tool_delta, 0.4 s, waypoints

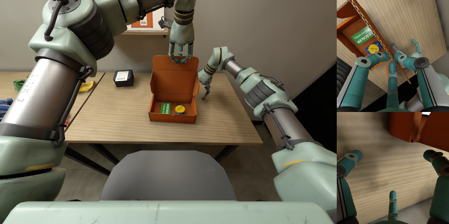R 165 468 559, -34 94 3, -80 -31 52, 125, tips 0 -71 147, 61 35 147, -61 35 147. L 52 233 498, 2 97 26, 8 -26 96, 9, tips 0 11 147, 12 -7 147, -11 -7 147. Base. Head 0 50. Camera 517, 0 77 64, 100 0 0

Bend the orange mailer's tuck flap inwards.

R513497505500500500501t500500500i499499500m500500500 L500500500500500500491t500500499i493504500m506504500 E499500
